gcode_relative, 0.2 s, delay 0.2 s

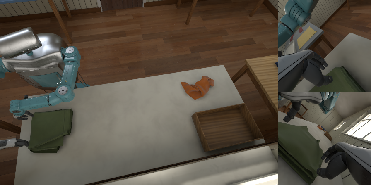R 610 -157 101, 8 35 -94, 4 94 35, 30, tips 15 25 124, 21 70 125, 4 70 125. L 414 -143 101, 0 24 -97, 4 97 24, 32, tips 15 -24 124, 21 -71 125, 4 -71 125. Base. Camera 912 530 1208, -43 11 -89, 20 98 3

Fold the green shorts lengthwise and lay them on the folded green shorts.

T1 G91 G1 X0.8 Y4.6 Z-3.8 A-4.8 B0.7 C-0.1 S22.2
T1 M100 (thumb) -0.1 -1.4 1.1
T1 M100 (index) 0.0 -1.4 0.6
T1 M100 (middle) 0.0 -1.1 0.6
T2 G91 G1 X-5.2 Y4.1 Z-3.7 A-3.4 B0.0 C0.0 S19.6
T2 M100 (thumb) 0.1 -2.1 0.2
T2 M100 (index) 0.0 4.7 0.0
T2 M100 (middle) 0.0 2.7 0.0
